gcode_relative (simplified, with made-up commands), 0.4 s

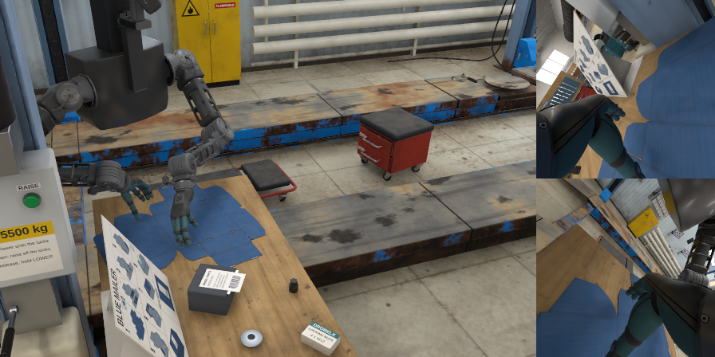R 348 -193 881, 26 25 -93, -70 71 -1, 96, tips 15 -12 123, 21 106 124, 4 106 125, -13 107 122. L 574 -165 872, 34 12 -93, -50 86 -7, 96, tips 15 12 123, 21 -106 124, 4 -106 125, -13 -107 122. Base. Camera 1708 -960 1879, -60 62 -51, 71 70 1

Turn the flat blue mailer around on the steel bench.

T2 G91 G1 X0.4 Y-5.5 Z-1.0 A-0.1 B-0.1 C-0.6 S96.0
